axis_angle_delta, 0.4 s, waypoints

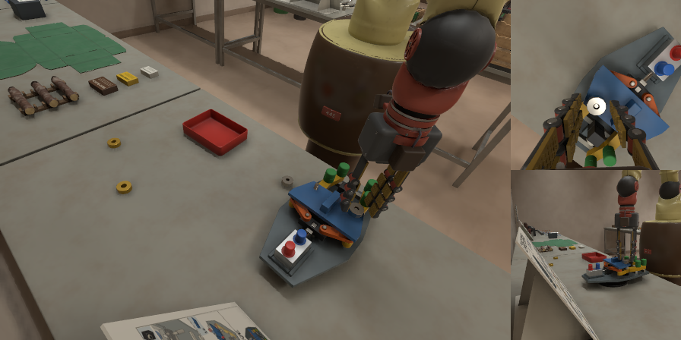R 538 212 127, 0 0 -100, 64 -77 0, 41. Base. Camera 927 225 504, -60 -39 -70, -61 79 8

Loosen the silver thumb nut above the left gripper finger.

position: 0.1 0.0 -1.2; rotation: 0.58 -0.81 0.13 0.1
base: 0.0 0.0 0.0
